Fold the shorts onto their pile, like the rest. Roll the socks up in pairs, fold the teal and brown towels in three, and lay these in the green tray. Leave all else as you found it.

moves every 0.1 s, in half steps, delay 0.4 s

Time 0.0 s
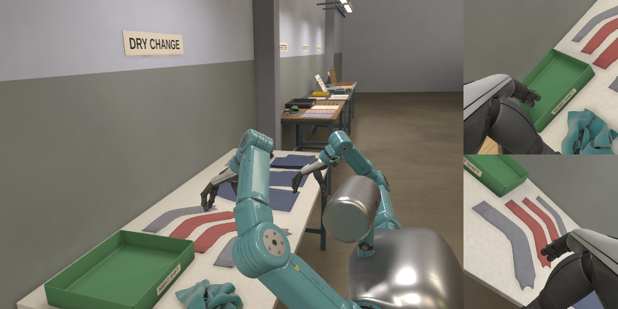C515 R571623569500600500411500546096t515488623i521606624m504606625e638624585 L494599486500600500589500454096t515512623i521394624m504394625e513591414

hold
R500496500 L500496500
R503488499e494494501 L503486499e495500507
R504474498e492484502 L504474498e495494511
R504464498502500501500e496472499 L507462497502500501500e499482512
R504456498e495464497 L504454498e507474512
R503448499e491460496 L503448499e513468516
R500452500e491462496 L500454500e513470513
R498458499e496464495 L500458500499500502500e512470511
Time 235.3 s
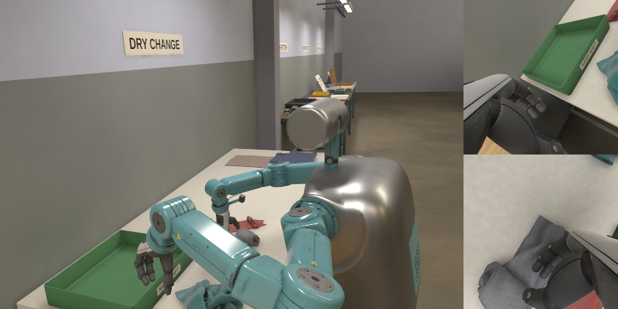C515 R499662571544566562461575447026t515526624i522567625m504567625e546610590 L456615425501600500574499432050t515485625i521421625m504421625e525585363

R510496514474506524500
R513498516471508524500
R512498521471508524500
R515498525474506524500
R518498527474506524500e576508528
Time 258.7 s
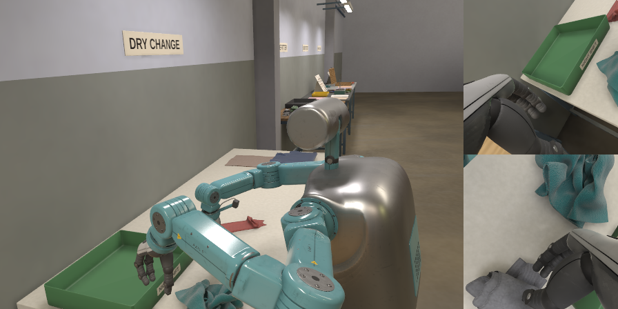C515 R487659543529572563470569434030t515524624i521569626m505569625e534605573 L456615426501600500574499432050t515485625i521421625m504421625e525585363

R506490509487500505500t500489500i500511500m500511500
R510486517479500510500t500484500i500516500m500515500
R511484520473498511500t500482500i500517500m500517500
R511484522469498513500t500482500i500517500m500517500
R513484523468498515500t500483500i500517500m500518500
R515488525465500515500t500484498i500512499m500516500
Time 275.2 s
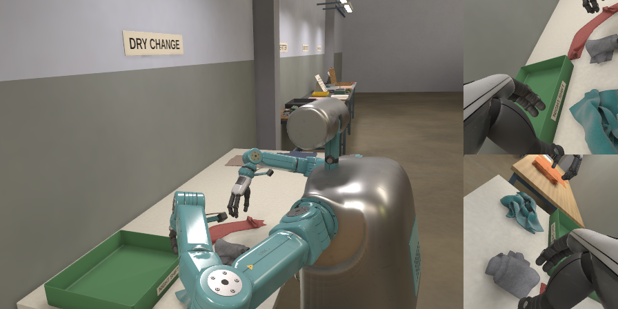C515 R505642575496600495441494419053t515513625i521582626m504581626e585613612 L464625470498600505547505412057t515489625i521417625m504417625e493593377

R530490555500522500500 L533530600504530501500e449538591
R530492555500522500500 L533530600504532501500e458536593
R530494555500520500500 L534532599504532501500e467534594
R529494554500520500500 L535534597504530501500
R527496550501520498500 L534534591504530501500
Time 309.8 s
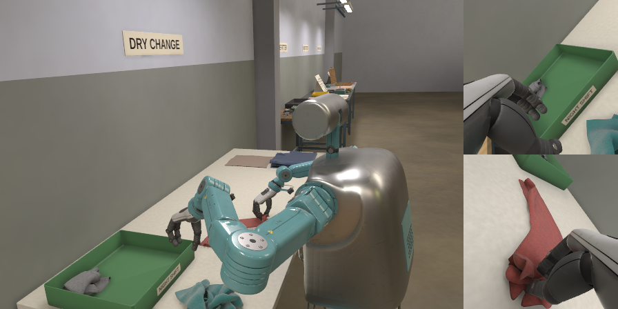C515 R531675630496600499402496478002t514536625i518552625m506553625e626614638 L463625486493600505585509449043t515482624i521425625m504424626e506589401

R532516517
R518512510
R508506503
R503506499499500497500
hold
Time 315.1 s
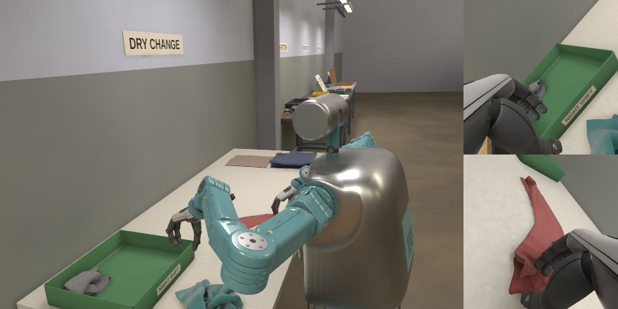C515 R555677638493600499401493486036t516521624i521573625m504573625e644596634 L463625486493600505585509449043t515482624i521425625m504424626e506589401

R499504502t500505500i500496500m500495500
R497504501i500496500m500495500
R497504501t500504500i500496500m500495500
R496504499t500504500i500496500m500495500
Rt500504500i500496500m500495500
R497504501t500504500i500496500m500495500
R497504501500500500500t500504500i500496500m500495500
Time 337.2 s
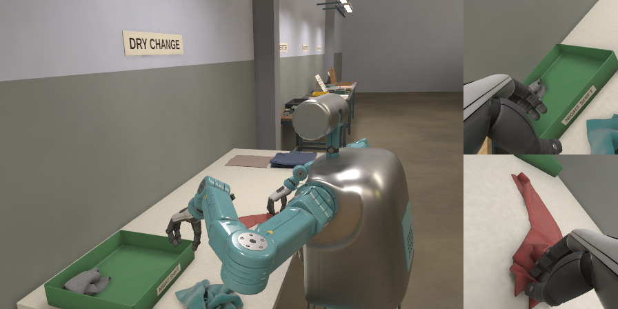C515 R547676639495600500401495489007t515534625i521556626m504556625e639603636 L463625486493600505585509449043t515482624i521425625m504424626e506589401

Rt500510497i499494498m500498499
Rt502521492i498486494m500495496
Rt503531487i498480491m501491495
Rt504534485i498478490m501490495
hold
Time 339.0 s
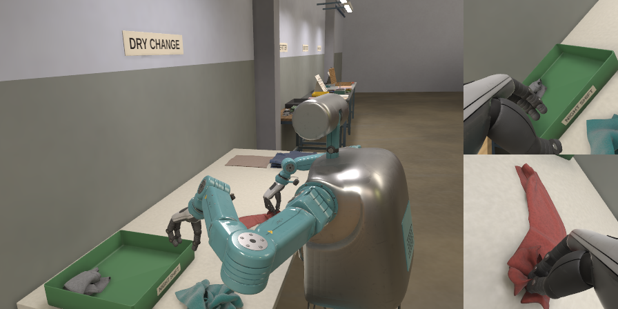C515 R545671638519598502402519489000t515539626i521550626m504549625e631609638 L463625486493600505585509449043t515482624i521425625m504424626e506589401

R471500497505500465500t504533485
R468504497505500467500
R466510496505500467500
R466514496504500469500
R466514496502500472500
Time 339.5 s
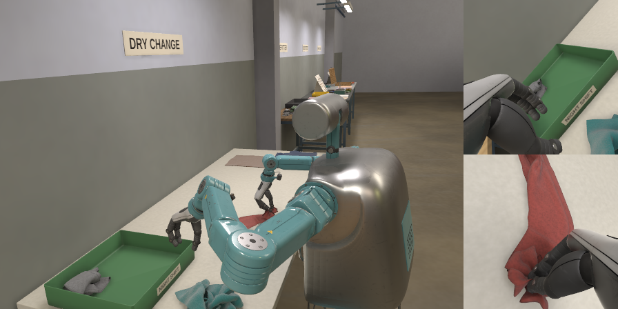C515 R539669638547588504412547491000t515539625i521550626m504549625e610617639 L463625486493600505585509449043t515482624i521425625m504424626e506589401

R468512497503500475500
R470508498504500481500
R475506497503500485500
R487504498
hold
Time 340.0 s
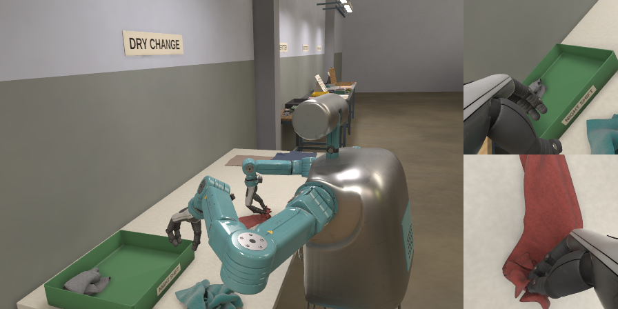C515 R531671638570571506429570493000t514540625i521550626m504549625e586620634 L463625486493600505585508449043t515482624i521425625m504424626e506589401

R499500502
hold
R500500500501500498500
hold
R500500500
hold
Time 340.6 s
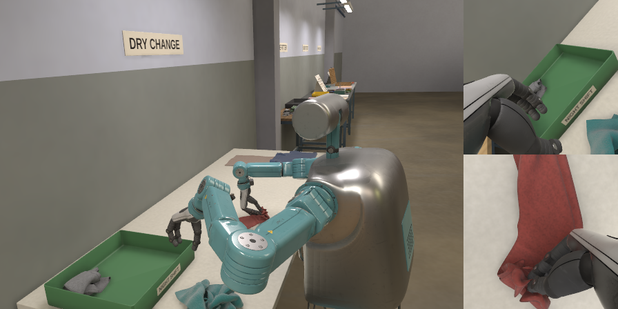C515 R527672637576564507436577494000t514540625i521550626m504549625e575619630 L463625486493600505585509449043t515482624i521425625m504424626e506589401

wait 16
R500498500t505531485
R503498499t503522490i499489495m500498497
R504496501t502503497i500506500m500509500
R504496501t501489499i500514500m500511500
R503496499t501486500i499516501m500514501
R503496499t501486501i499514500m500511501
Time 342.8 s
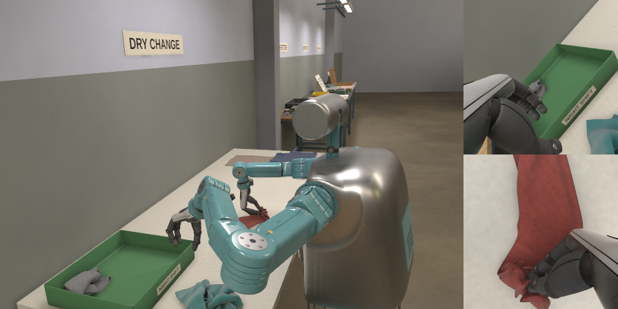C515 R527672637577564507437577494000t514540625i521549625m504549625e575619630 L463625486493600505585509449043t515482624i521425625m504424626e506589401

R503496499t500494500i499506499
R503496502t500499500i500501499m500502500
R503496502
R504496501
hold
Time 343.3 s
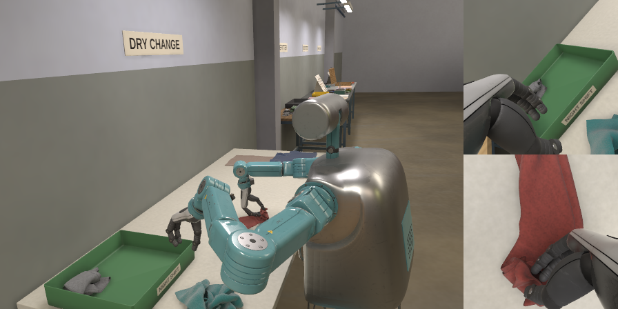C515 R528671637577564507436577494022t515528624i521566626m504564625e576619630 L463625486493600505585509449043t515482624i521425625m504424626e506589401

hold
hold
hold
hold
R484498499
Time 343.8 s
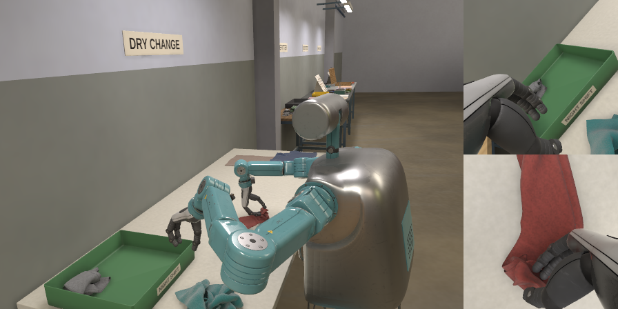C515 R529670638577564507437577494024t515527624i521567625m504566625e577619631 L463625486493600505585508449043t515482624i521425625m504424626e506589401

R468498497
R462496496501500503500
R465490495499500504500
R471472497498500513500
R475456497499500523500
R486458500498500530500
R496470499496498534500
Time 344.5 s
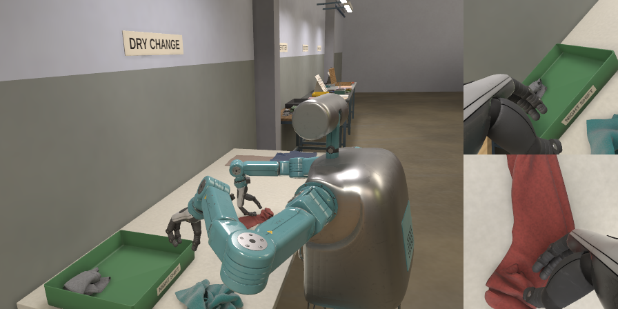C515 R523669637576564507436577494024t515527624i521567625m504566625e572618628 L463625486493600505585508449043t515482624i521425625m504424626e506589401

R504482501495498535500
R509488501495500535500
R512492501494500537500e575508525
R514494500494498537500e580506521
R518498502496498538500
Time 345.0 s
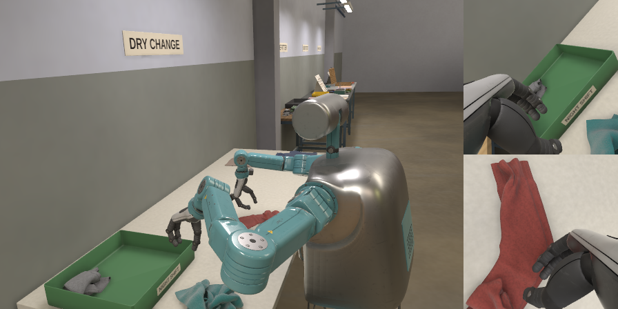C515 R517661636561579506421561492024t515527624i521567625m504566625e577616632 L463625486493600505585509449043t515482624i521425625m504424626e506589401

R520498502496498538500
R525498503495500535500
R528498502493500534500
R532500503495498533500
R535500502496498534500
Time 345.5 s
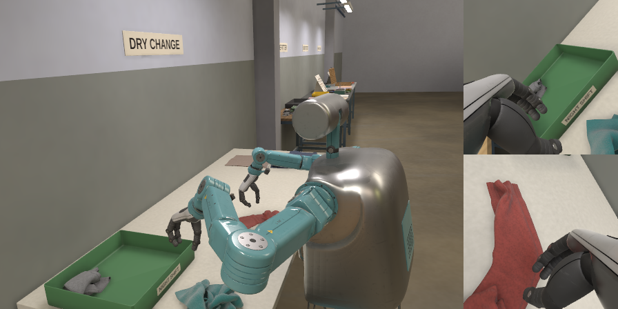C515 R519660636531595503405531489024t515527624i521567625m504566625e597619638 L463625486493600505585509449043t515482624i521425625m504424626e506589401

R538500502496498531500
R538500502496498527500
R537500503496500524500
R532500503498500520500
R520500502498500513500
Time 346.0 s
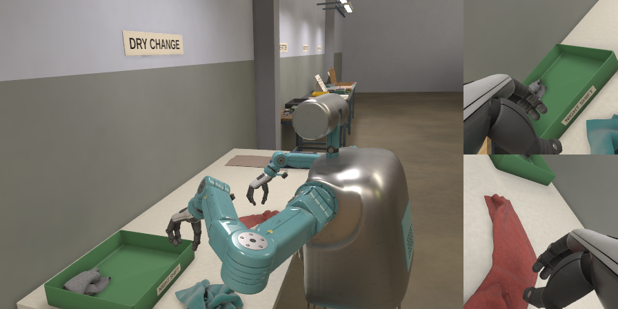C515 R527659637496600500401496487024t515527624i521567625m504566625e621617638 L463625486493600505585509449043t515482624i521425625m504424626e506589401

hold
hold
hold
R512504501499500497500t500497500i500503500m500503500
R525508503501500496500t500492500i500508500m500509500
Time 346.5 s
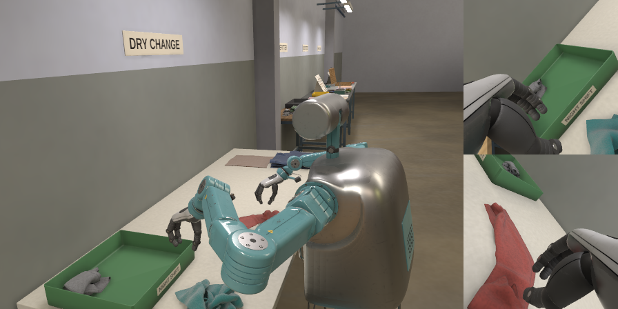C515 R534659637479598497403478487024t515527624i521567625m504566625e637606636 L463625486493600505585509449043t515482624i521425625m504424626e506589401

R531514504502500494500t500488500i500512500m500512500
R532516503501502491500i500509500
R532520503501502491500
R529522503501502491500
R525524503501500491500
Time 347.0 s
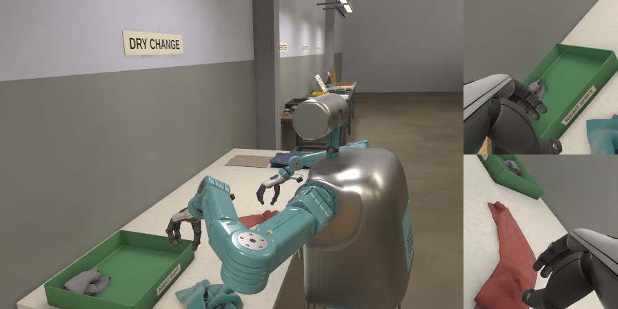C515 R537660638481598497403480487035t515522624i521572625m504572625e639603636 L463625486493600505585509449043t515482624i521425625m504424626e506589401

R520526502500500490500
R511528502500502493500
R504530501501502496500
R500530500
R500530500
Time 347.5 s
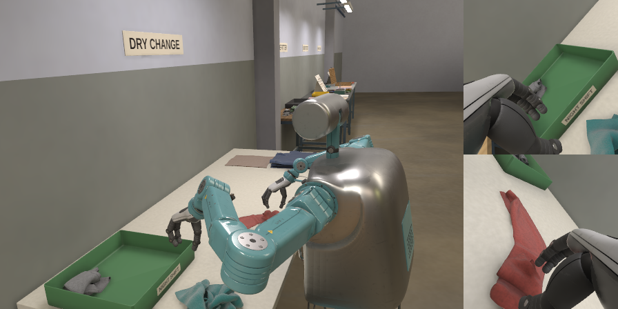C515 R545666638488599499401488488049t515515624i521579625m504579625e641599635 L463625486493600505585509449043t515482624i521425625m504424626e506589401

R500528500
R502524501
R500514500
R500506500
hold
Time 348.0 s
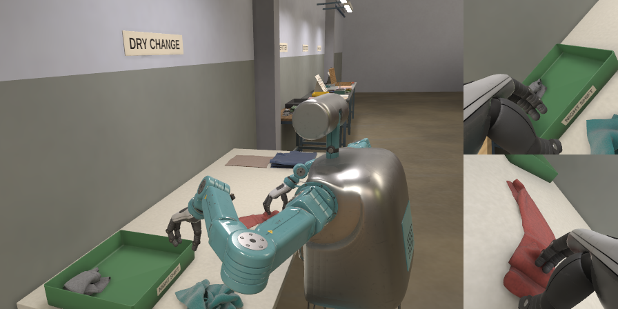C515 R546674638491600499401491489049t515515624i521579625m504579625e640602635 L463625486493600505585508449043t515482624i521425625m504424626e506589401

hold
R498502499t500506500i500495500m500495500
R496502499
R494502498t500506500
R494502501t500505500i500496500m500495500
R496502499t500504500i500496500
R496502499t500504500i500496500m500496500
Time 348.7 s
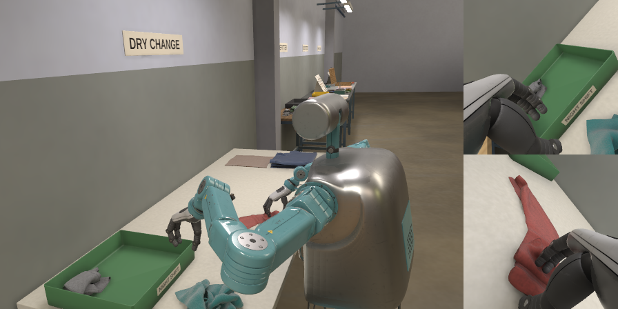C515 R546676639491600499401491489048t515515624i521579625m504579625e640604635 L463625486493600505585509449043t515482624i521425625m504424626e506589401

R496502499499498497500t500504500i500496500m500496500
R496504499t500504500i500496500m500496500
R496504499500500500500t500504500i500496500m500496500
R497504501t500505500i500496500m500496500
R497504501t500505500i500496500m500496500
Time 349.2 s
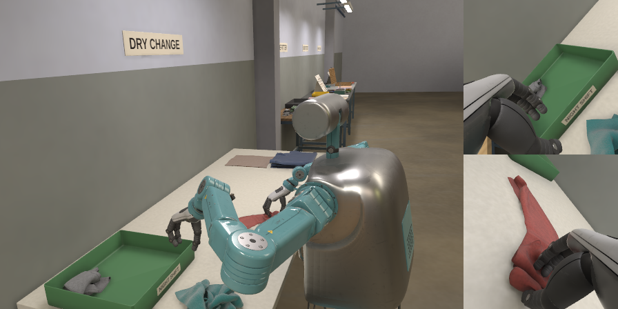C515 R545676638491600499401491489032t515524624i521571625m504571625e639606635 L463625486493600505585509449043t515482624i521425625m504424626e506589401

R496504499t500505500i500496500m500496500
Rt500505500i500495500m500496500
R497504501t500505500i500495500m500496501
R496506499t500505500i500495500m500496501
R496506499t500505500i500495500m500495500
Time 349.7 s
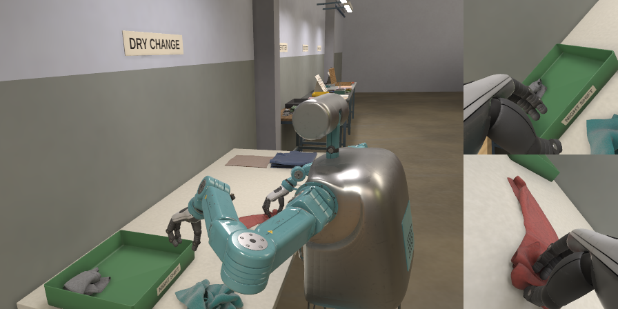C515 R543676638491600499401491489021t515530625i521566625m504565625e638607636 L463625486493600505585509449043t515482624i521425625m504424626e506589401

R497506501t500506500i500495500m500495500
R498506499t500506499i500494500m500495500
Rt500508499i500494500m500495500
R500508500t500505499i500493500m500494500
Rt500507498i500495498m500498499
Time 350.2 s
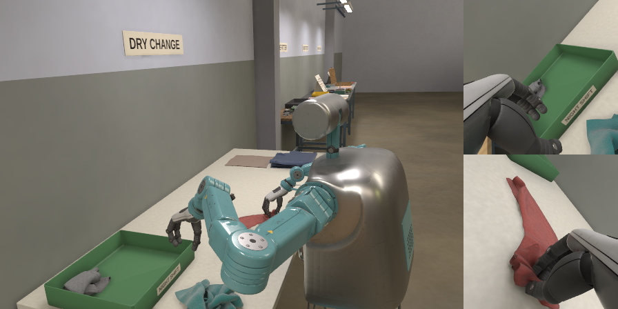C515 R542676638491600499401491489009t515535625i521560625m504560625e637609636 L463625486493600505585509449043t515482624i521425625m504424626e506589401

Rt501518494i499490496m500495497
Rt502529489i498484493m501492496
Rt503535484i498479490m501489494
Rm501489495
hold
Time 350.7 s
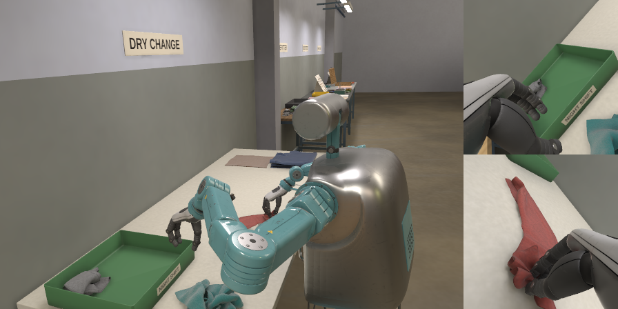C515 R541676638491600499401491489004t515535626i522554627m504555626e637609636 L463625486493600505585509449043t515482624i521425625m504424626e506589401

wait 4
R499498502500500490500
R494486501501500481500
R488478499503500478500
R484474499504500476500
R481474499505500472500
R481478499504500469500
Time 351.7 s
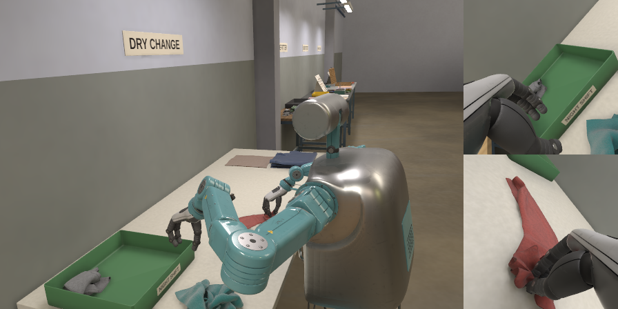C515 R541676638494600499401493489002t515538626i520554626m504555626e636610636 L463625486493600505585509449043t515482624i521425625m504424626e506589401

R477482499503500468500
R475484497504500466500
R472488498504500466500
R470492498505500465500
R468496497505500465500
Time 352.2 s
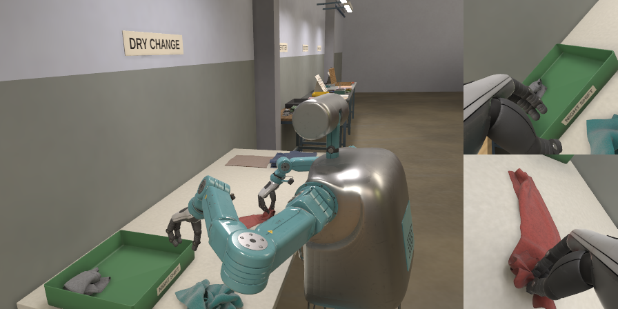C515 R538670638514599502402514489002t515538626i520554626m504555625e625617637 L463625486493600505585509449043t515482624i521425625m504424626e506589401

R465500498505500465500
R463512497505500465500
R462520496505500467500
R462522496504500469500
R463522497505498472500
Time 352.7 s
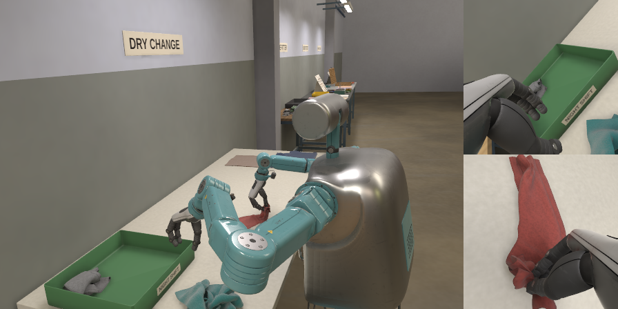C515 R532667638547588505412547490001t515538626i520553626m504555625e600621637 L463625486493600505585509449043t515482624i521425625m504424626e506589401

R465520498504498476500
R470516498504500481500
R472512498503500485500
R477510499502500487500
R486504500
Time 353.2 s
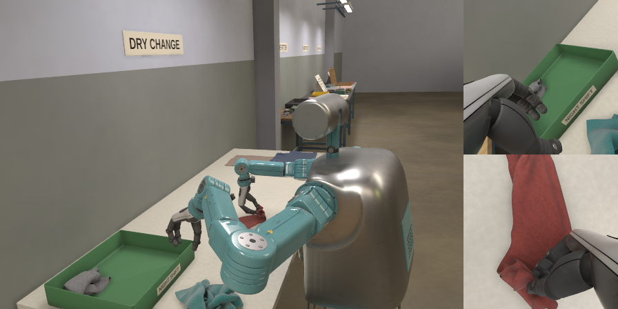C515 R523670637571570507430571492001t515537626i520553625m504554625e575621629 L463625486493600505585508449043t515482624i521425625m504424626e506589401

hold
hold
R500502500
hold
hold
